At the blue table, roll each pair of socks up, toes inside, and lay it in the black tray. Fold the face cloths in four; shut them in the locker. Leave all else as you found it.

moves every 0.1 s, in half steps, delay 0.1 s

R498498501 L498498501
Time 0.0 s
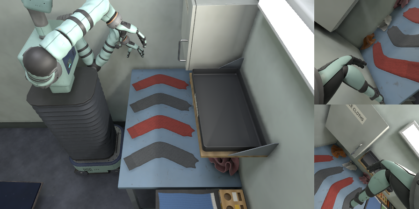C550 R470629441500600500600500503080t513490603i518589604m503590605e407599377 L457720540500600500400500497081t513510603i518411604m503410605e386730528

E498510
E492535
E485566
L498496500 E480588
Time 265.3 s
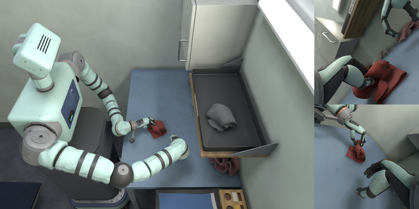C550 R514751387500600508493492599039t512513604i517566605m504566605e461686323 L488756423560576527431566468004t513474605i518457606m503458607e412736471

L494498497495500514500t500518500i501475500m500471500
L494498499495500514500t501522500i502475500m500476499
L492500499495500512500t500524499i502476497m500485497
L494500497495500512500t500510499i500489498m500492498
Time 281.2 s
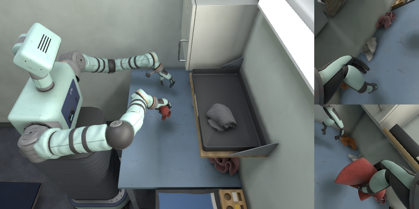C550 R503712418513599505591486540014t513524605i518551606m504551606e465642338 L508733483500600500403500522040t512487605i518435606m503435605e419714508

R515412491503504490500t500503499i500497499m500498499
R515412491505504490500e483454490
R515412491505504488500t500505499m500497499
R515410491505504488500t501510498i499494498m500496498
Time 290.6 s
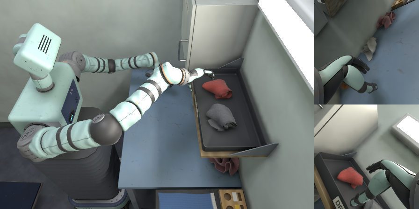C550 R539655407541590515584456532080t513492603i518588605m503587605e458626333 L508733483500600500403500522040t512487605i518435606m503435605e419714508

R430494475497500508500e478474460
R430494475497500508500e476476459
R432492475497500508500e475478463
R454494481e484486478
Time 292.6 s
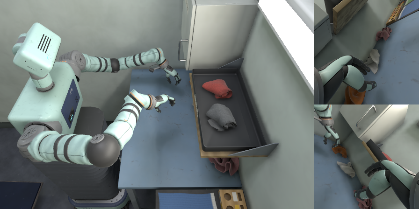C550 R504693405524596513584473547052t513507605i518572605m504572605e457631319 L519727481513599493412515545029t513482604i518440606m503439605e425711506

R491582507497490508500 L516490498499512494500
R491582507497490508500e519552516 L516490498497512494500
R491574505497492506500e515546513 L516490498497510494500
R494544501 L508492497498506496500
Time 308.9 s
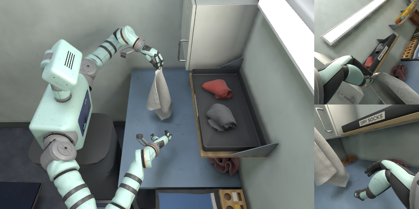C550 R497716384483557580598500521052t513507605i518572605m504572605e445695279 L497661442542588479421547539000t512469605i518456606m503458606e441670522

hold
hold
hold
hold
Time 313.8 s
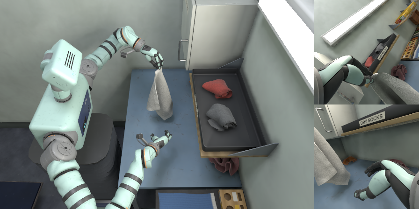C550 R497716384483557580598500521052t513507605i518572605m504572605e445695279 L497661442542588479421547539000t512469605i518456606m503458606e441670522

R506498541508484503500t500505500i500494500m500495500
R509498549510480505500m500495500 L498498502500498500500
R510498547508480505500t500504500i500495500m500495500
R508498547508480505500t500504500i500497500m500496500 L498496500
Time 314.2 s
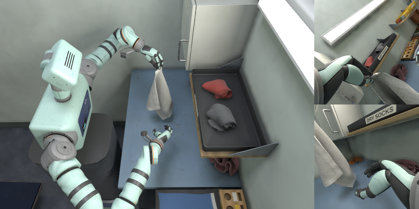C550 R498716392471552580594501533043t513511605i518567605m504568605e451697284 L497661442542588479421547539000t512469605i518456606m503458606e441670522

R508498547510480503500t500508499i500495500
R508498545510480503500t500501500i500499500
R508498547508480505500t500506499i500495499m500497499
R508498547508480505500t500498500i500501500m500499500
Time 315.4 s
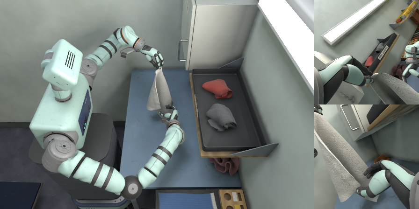C550 R503717421435534568572500570036t513515604i518564605m504564605e467712320 L497661442542588479421547539000t512469605i518456606m503458606e441670522

hold
hold
hold
R498498498
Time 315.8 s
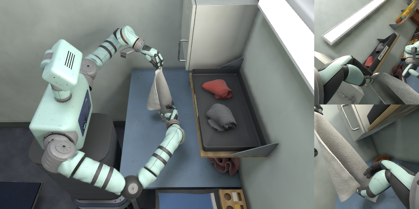C550 R503716421435534568572499570036t513515604i518564605m504564605e467712320 L497661442542588479421547539000t512469605i518456606m503458606e441670522

R498498496
hold
hold
hold
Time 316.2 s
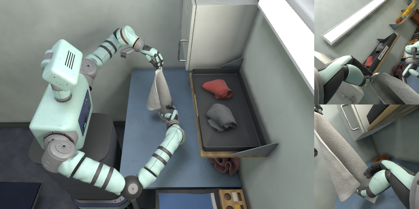C550 R503717421435534568572499570036t513515604i518564605m504564605e467712320 L497661442542588479421547539000t512469605i518456606m503458606e441670522

hold
hold
hold
hold
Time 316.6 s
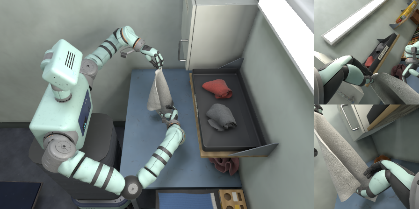C550 R503717421435534568572500570036t513515604i518564605m504564605e467712320 L497661442542588479421547539000t512469605i518456606m503458606e441670522

hold
hold
hold
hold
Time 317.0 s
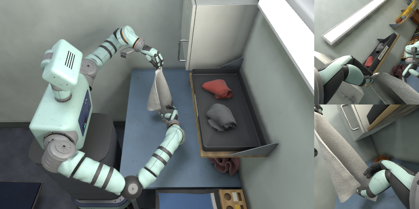C550 R503717421435534568572499570036t513515604i518564605m504564605e467712320 L497661442542588479421547539000t512469605i518456606m503458606e441670522

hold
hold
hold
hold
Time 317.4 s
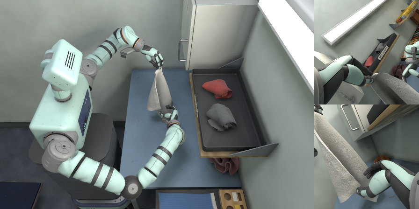C550 R503717421435534568572499570036t513515604i518564605m504564605e467712320 L497661442542588479421547539000t512469605i518456606m503458606e441670522

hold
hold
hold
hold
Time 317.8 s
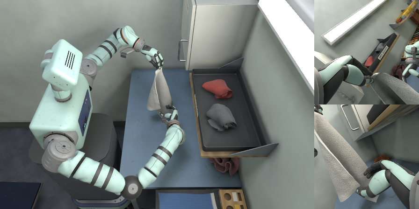C550 R503717421435534568572499570036t513515604i518564605m504564605e467712320 L497661442542588479421547539000t512469605i518456606m503458606e441670522

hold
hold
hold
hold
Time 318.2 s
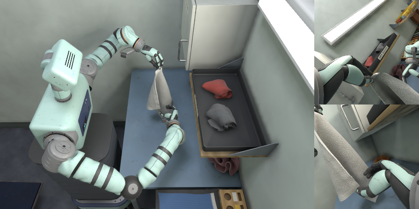C550 R503717421435534568572499570036t513515604i518564605m504564605e467712320 L497661442542588479421547539000t512469605i518456606m503458606e441670522

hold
R489502509
R482506518
R480508522
R478510522
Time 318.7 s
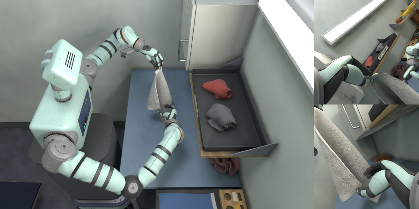C550 R501718423435534568572499570036t513515604i518564605m504564605e467713321 L497661442542588479421547539000t512469605i518456606m503458606e441670522

R478510522
R480508522
R480508522
R480508520
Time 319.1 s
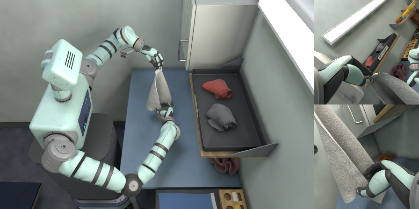C550 R497721429435534568572500570036t513515604i518564605m504564605e466715323 L497661442542588479421547539000t512469605i518456606m503458606e441670522

R485504511
hold
R498498498
hold
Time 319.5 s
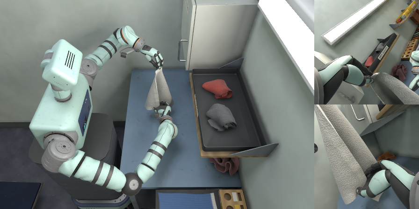C550 R495722431435534568572499569036t513515604i518564605m504564605e466716324 L497661442542588479421547539000t512469605i518456606m503458606e441670522

hold
Rt500505500i500496500m500495500
hold
Ri500496500
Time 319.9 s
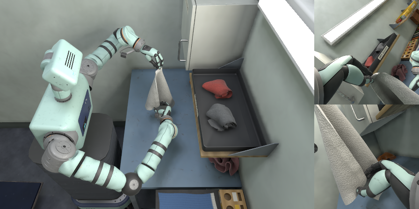C550 R495722431435534568572499570032t513517604i518562605m504562605e466716324 L497661442542588479421547539000t512469605i518456606m503458606e441670522

Rt500504500i500496500m500495500
Rt500503500i500496500m500495500
Rt500503500i500496500
Rt500504500i500496500m500495500
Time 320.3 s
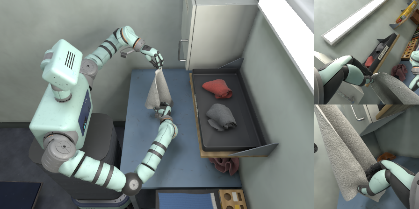C550 R495722431435534568572499570022t513521604i518557605m504556605e466716324 L497661442542588479421547539000t512469605i518456606m503458606e441670522

Ri500496500m500495500
Rt500504500i500496500
Rt500504500i500496500m500495500
Rt500504500i500496500m500495500
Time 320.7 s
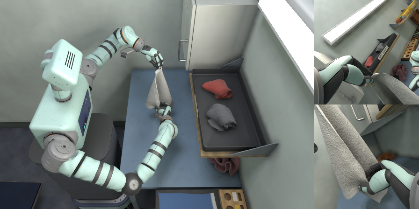C550 R495722431435534568572500570014t513525604i518553605m504551605e466716324 L497661442542588479421547539000t512469605i518456606m503458606e441670522

Rt500504500i500496500m500495500
Rt500504500i500496500m500495500
Rt500504500i500495500m500495500
Rt500505500i500495500m500495500
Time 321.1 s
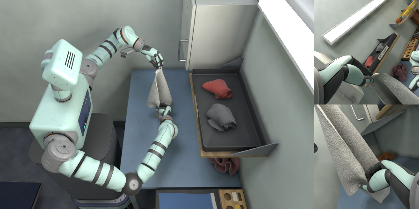C550 R495722431435534568572499570005t513529605i518548605m504546606e466716324 L497661442542588479421547539000t512469605i518456606m503458606e441670522

Rt500505500i500495500m500494500
Rt500507499i500494499m500494499
Rt500503499i500493499m500494499
Ri500493498m500496498
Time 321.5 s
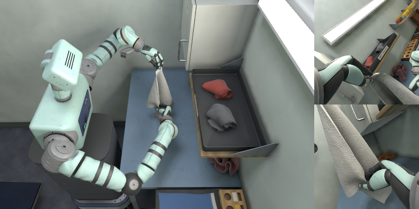C550 R495722431435534568572499570002t513529606i518545606m503543607e466716324 L497661442542588479421547539000t512469605i518456606m503458606e441670522

Rt500506498i500495498
Rt502520494i499490496m501493496
Rt504533485i498483491m501488493
Rt506541477i497476486m501485490
hold
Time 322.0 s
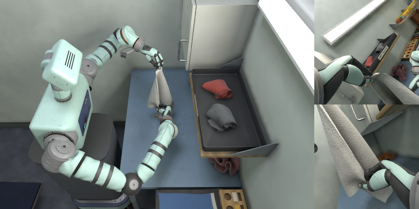C550 R495722431435534568572500570001t513529605i518543606m504542607e466716324 L497661442542588479421547539000t512469605i518456606m503458606e441670522

Rt506540477
hold
hold
hold
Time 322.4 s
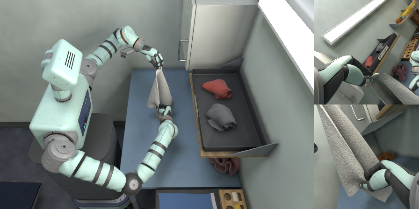C550 R495722431435534568572500570000t512530605i517543606m504542606e466716324 L497661442542588479421547539000t512469605i518456606m503458606e441670522

hold
hold
hold
hold
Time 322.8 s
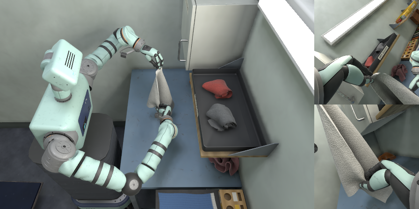C550 R495722431435534568572500570000t512530605i517543606m504542606e466716324 L497661442542588479421547539000t512469605i518456606m503458606e441670522

R497488488495506493500 L496500504
R496482478487512487500 L497506508498500502500
R496480474485514485500 L497508508496500504500
R496480474485512485500 L497508510496500504500
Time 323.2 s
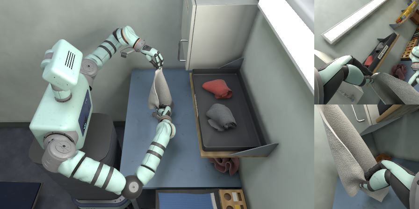C550 R495720428441543569576499565000t512530605i517543606m504542606e467712320 L497662443541588478420547538000t512469605i518456606m503458606e440671523

R496480474485512487500e509442465 L497508510498500504500
R496480476485512487500e509440467 L497508510497498506500e496514504
R496482476485512485500 L497508510495498506500e496516504
R496482476485512485500 L499508510e491512505
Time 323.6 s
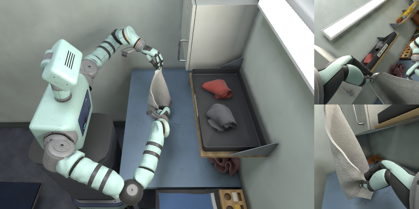C550 R495717423454556569582497558000t512530605i517543606m504542606e469699311 L497665446538589475418545536000t512469605i518456606m503458606e437673524

R496480476485512485500 L497506510498500504500
R496482476485514485500 L497508510496500504500
R496482476485514487500 L497508510496498504500
R496482476485512487500 L497508510498498504500
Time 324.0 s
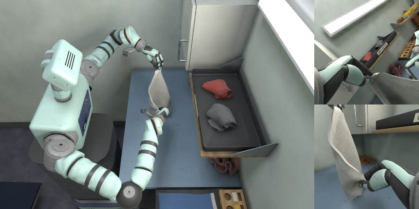C550 R496714418468568566587493549000t512530605i518543606m504542606e469691306 L497667448535589472417544535000t512469605i518456606m503458606e434675526

R496482476485512485500 L497508510498500504500
R496482478483512484500 L497510510496500504500
R496476482483512486500 L499512512496498504500
R497472486483512486500 L499516512497498506500
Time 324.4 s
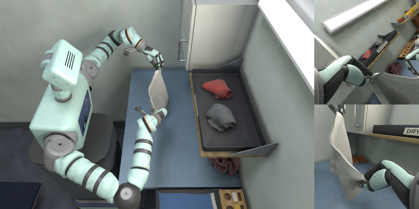C550 R496711412482578559590489542000t512530605i518543606m504542606e468686304 L497670451533590470416542533000t512469605i518456606m503458606e431677528

R499472488483512486500 L497518512497500506500
R499470488481510486500 L497518512495500506500
R497470488481510484500 L497518512
R497472488483510484500 L497518512498500504500
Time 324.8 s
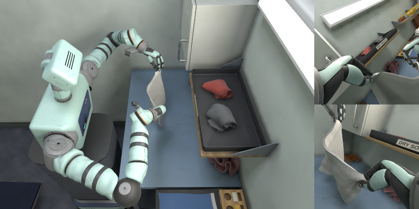C550 R497705410496587549592484536000t512530605i518543606m504542606e469677305 L497675454529590467414540532000t512469605i518456606m503458606e428680529

R499472488483512486500 L497518512495500506500
R499470488481512486500 L497518510495498506500
R497470488481512486500 L497516510497498506500
R497472488483510486500 L497516512498500504500
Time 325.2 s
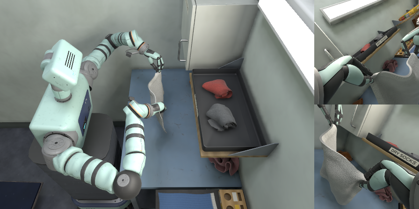C550 R497700407510592537593478530000t512530605i518543606m504542606e470668308 L497679457526590465412537530000t512470605i518457606m503458606e425684530

R499472488483510486500 L499518512496500504500
R499472488481512486500 L499518512495498506500e494528499
R497472488481512486500 L497518512497498506500
R497472488483510486500 L497518512498500504500
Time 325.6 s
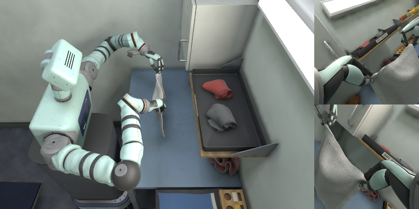C550 R498694404522595523592472526000t512530605i518543606m504542606e470659312 L497684460523590462411535528000t512470605i518457606m503458606e422689530

R499472488483510486500 L497518510496500504500
R499474488483512486500 L497516508497500506500
R499482492489508491500 L497508506
hold
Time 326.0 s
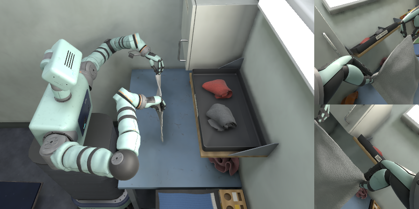C550 R498689401533594509591466522000t512530605i518543606m504542606e469651317 L496688462520589460409532528000t512470605i518457606m503458606e420693530

hold
hold
hold
hold
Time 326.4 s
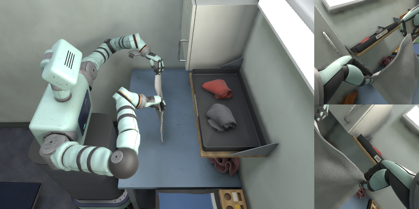C550 R498689401533594508591466522000t512530605i518543606m504542606e469650317 L496689462520590460409532528000t512470605i518457606m503458606e420693530

L496496496
L496496496498500500500
hold
L498496498
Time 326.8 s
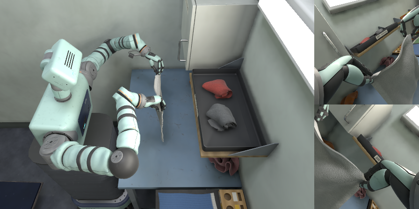C550 R498689401533594508591466522000t512530605i518543606m504542606e469650317 L496688462520589459409532527000t512470605i518457606m503458606e420693530

hold
hold
hold
hold
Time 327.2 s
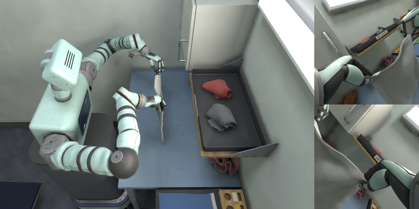C550 R498689401533594508591466522000t512530605i518543606m504542606e469650317 L496688462520589459409532527000t512470605i518457606m503458606e420693530

hold
hold
hold
hold
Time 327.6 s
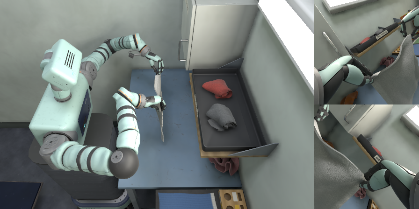C550 R498689401533594508591466522000t512530605i518543606m504542606e469650317 L496688462520589459409532527000t512470605i518457606m503458606e420693530

hold
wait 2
R498508498 L498508498
R500520496 L500518498
R500524496 L502522498
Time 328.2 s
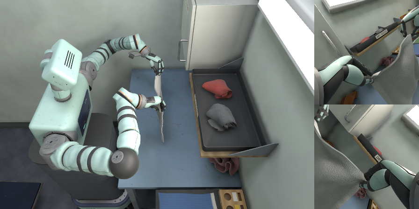C550 R499690401533594508591466522000t512530605i518543606m504542606e470650317 L496690462520589459409532527000t512470605i518457606m503458606e420694530

R502524496 L502524500
R502524496 L500524500
R502522496 L502520498
R508520497 L510518499502500500500
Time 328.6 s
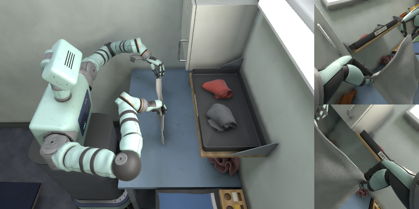C550 R500696401533594508591466522000t512530605i518543606m504542606e471654317 L497696462520589459409533527000t512470605i518457606m503458606e419699530

R518516498500500502500 L518518500504498500500
R522516500500500504500 L522516498504498502500
R522516498 L522514498504498502500e523512490
R522514498500500502500 L520514498504498500500
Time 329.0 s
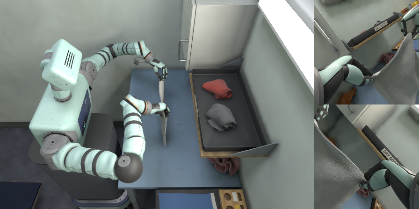C550 R504701401531595508592468523000t512530605i518543606m504542606e472658317 L502701463519590461409531527000t512470605i518457606m503458606e421701528

R522514498500500502500 L522514498504498500500
R522514500500500502500 L522514498504498502500
R522516500500500502500 L520514498
R522516498500500502500 L520514498504498500500
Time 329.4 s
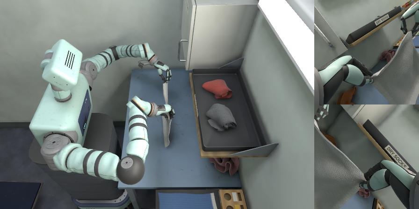C550 R510705401530595507593470523000t512530605i518543606m504542606e473662317 L507705463518592464408529527000t511470605i518457606m503458606e425703526

R522514498500500502500 L522514500
R522514498500500502500 L522514498504498500500
R522516498500500502500 L522516498504498502500
R524518498500500502500 L524516498
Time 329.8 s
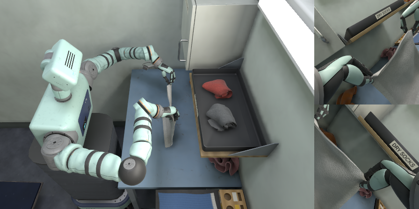C550 R515709401527596507593472523000t512530605i518543606m504542606e474666318 L513709463517593467407527527000t511470605i518457606m503458606e429705524

R526520500500500504500 L526520498504500502500
R526522500500502504500e505512511 L528522499
R528522499500502502500 L528522499504498502500
R528522499500500502500 L528520501504498502500t507460477
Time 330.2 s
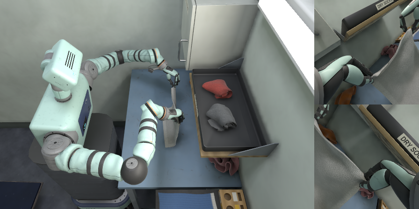C550 R521715401524597506594475522000t512530605i518543606m504542606e475669320 L519714463515594468407524527000t511470605i518457606m503458606e434707521

R528522499500500502500 L528520499504500502500
R528522499500502502500 L526522498504500502500
R528520499500502504500 L526522498504498502500
R526520500500502504500 L528520499
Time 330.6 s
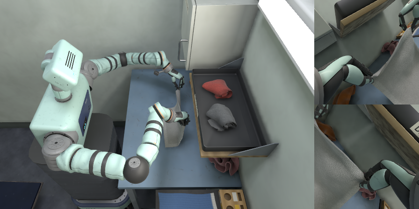C550 R528720402522597505595478522000t512530605i518543606m504542606e476673322 L526720463513595471406521528000t511470605i518457606m503458606e438709518

R528522499500502502500 L528520499504500502500
R528522499500502502500 L528520499504500502500
R528522499500502502500 L528522497504498502500
R528522499500500502500 L528522499e523514472
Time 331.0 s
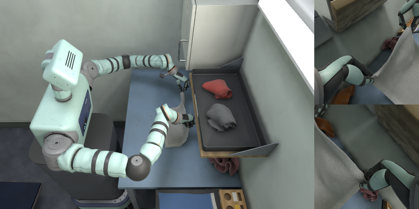C550 R535726402519598504596481521000t511530605i518543606m504542606e477676325 L533726463511596473406518528000t511470605i518457606m503458606e443711514

R526520498500500502500 L526520498504500500500e521514474
R514510499 L514510499
hold
L496494498500498500500
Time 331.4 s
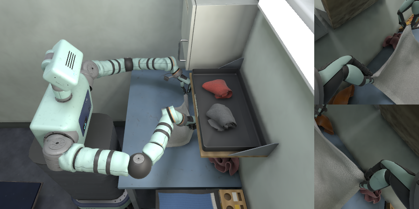C550 R540730402517598504596482521000t511530605i518543606m504542606e477679328 L538730463510596475406517528000t511470605i518457606m503458606e447713509

hold
hold
hold
R498498498
hold
